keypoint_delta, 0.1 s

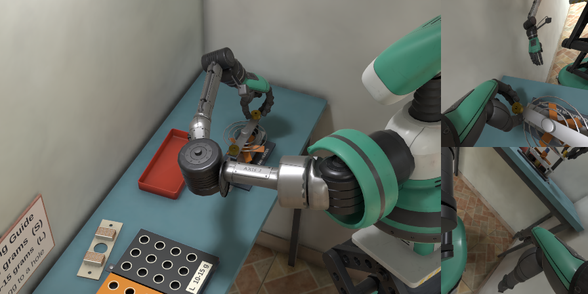R 466 1430 1321, 0 100 1, -99 0 17, 96, tips 15 -12 123, 21 106 124, 4 106 125, -12 107 122, -28 104 102. L 93 1203 1361, 0 100 0, -90 0 -44, 26, tips 15 -26 125, 23 -68 126, 6 -67 126, -10 -40 63, -22 -40 57. Base. Camera 2123, 0 70 71, 100 0 0

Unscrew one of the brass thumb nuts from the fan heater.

R500500500t500500500m500500500r500500500l500500500 L501499500500501521500501479t500500500i500500500m500500500r500500501l500500502 B500500500
